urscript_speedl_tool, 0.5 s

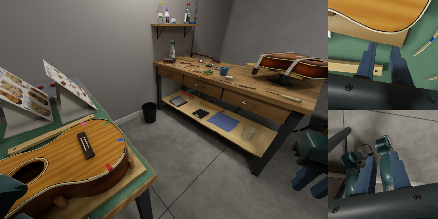R 302 284 130, 1 100 1, 88 0 -47, 22. L -520 301 245, 1 100 0, -75 1 -66, 22. Base. Camera 450, 0 56 83, 100 0 0

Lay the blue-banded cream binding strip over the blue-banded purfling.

speedl(in_tool([0.000, 0.000, 0.000, 0.00, 0.00, 0.00]), a=5) # right
rq_move(204) # right
speedl(in_tool([-0.029, 0.227, 0.105, 0.01, -0.01, 0.43]), a=5) # left
rq_move(204) # left
set_base([0.000, 0.000, 0.000])
